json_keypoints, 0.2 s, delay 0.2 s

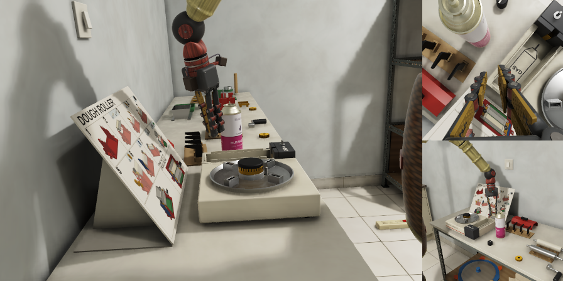R 679 -50 138, -5 -24 -97, -92 40 -5, 22. Base. Camera 244 832 371, 43 -86 -27, -90 -43 -7
{"arm": {"points": [685.2, -21.1, 253.9, 698.2, -58.5, 138.7, 660.0, -42.0, 136.6]}, "base": [0.0, 0.0, 0.000]}

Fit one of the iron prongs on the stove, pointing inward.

{"arm": {"points": [743.9, -81.0, 254.9, 749.6, -113.0, 137.6, 717.5, -86.5, 136.2]}, "base": [0.0, 0.2, 0.000]}
